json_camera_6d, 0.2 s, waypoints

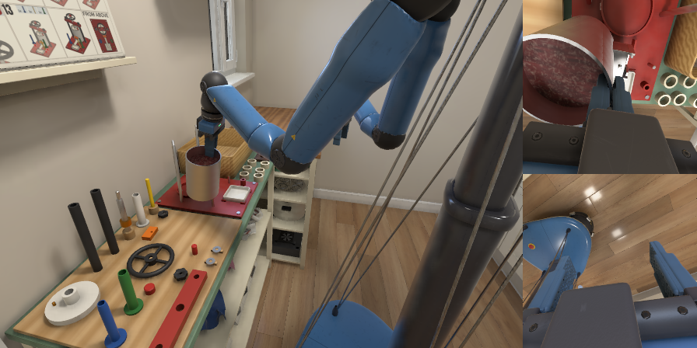R 352 -157 1196, -1 89 47, 53 -39 75, 94. L -168 -74 889, -16 79 60, 28 -54 79, 8. Base. Camera 557, 1 -88 -47
{"right": {"position": [0.352, -0.157, 1.196], "rotation": [-0.848, -0.251, 0.467, 0.530, -0.392, 0.752], "gripper": 0.094}, "left": {"position": [-0.168, -0.074, 0.889], "rotation": [-0.946, -0.295, 0.134, 0.282, -0.544, 0.790], "gripper": 0.008}, "base": [0.000, 0.000, 0.000]}

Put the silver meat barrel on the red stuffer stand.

{"right": {"position": [0.354, -0.157, 1.196], "rotation": [-0.848, -0.253, 0.466, 0.530, -0.391, 0.752], "gripper": 0.094}, "left": {"position": [-0.158, -0.099, 0.920], "rotation": [-0.774, -0.493, 0.397, 0.608, -0.407, 0.681], "gripper": 0.000}, "base": [0.000, 0.000, 0.000]}
